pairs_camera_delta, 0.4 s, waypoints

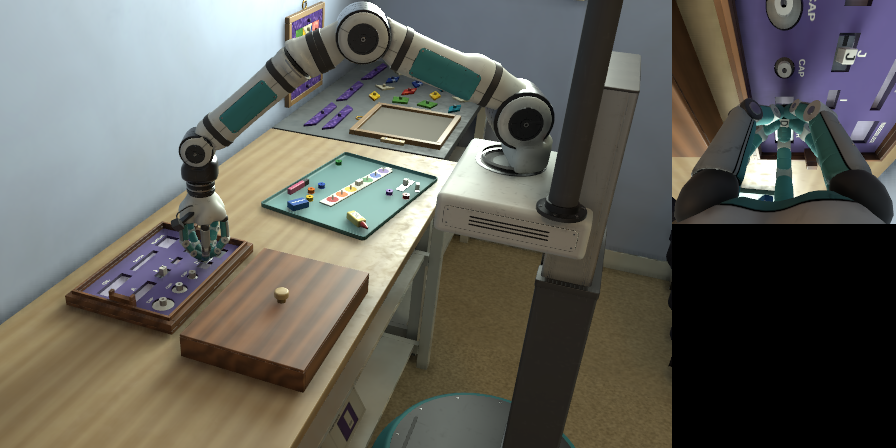R -292 63 1574, -4 88 47, -26 -47 85, 10, tips 0 -12 145, 11 -4 146, 7 10 145, -9 12 146, -11 -4 143. Base. Camera 866, 4 -88 -48

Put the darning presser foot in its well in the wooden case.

position x=-1 y=+8 z=+1 rotation rx=+1.6 ry=-1.4 rz=-2.1 grip=-10 thumb thumb_x=+0 thumb_y=+10 thumb_z=-6 index index_x=-11 index_y=+7 index_z=-7 middle middle_x=-8 middle_y=-10 middle_z=-7 ring ring_x=+13 ring_y=-13 ring_z=-11 little little_x=+8 little_y=+2 little_z=-4 | base forward=+0 left=+0 turn_left=+0.0
